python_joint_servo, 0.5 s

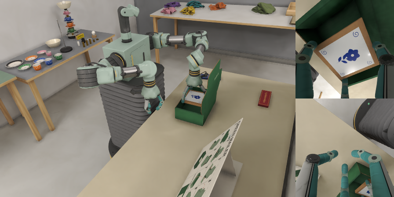R joints 132 57 -125 131 -99 92 124, 361 -271 149, 0 1 -100, -6 100 1, 40, tips 0 -28 146, 24 14 146, -24 14 146. L joints 98 12 -94 93 -116 105 50, 483 -4 99, 0 0 -100, 100 6 0, 142, tips 0 82 146, 72 -41 146, -68 -39 147. Torso joints 255. Base. Camera 904 -1035 878, -49 66 -58, 84 54 -8
right.servo_j([2.311, 0.987, -2.180, 2.280, -1.729, 1.607, 2.165])
right.gripper.move(0.040)
right.move_thumb(0.000, -0.028, 0.146)
right.move_index(0.024, 0.014, 0.146)
right.move_middle(-0.024, 0.014, 0.146)
left.servo_j([1.708, 0.216, -1.644, 1.614, -2.021, 1.838, 0.868])
left.gripper.move(0.142)
left.move_thumb(0.000, 0.082, 0.146)
left.move_index(0.072, -0.041, 0.146)
left.move_middle(-0.068, -0.039, 0.147)
torso.move(0.255)
base.move(0.000, 0.000, 0.000)

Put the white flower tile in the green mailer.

right.servo_j([2.312, 0.987, -2.180, 2.281, -1.729, 1.607, 2.166])
right.move_thumb(0.000, -0.029, 0.146)
right.move_index(0.025, 0.014, 0.146)
left.servo_j([1.571, 0.212, -1.702, 1.599, -2.109, 1.727, 0.918])
left.gripper.move(0.131)
left.move_thumb(-0.001, 0.066, 0.150)
left.move_index(0.049, -0.029, 0.152)
left.move_middle(-0.043, -0.026, 0.152)
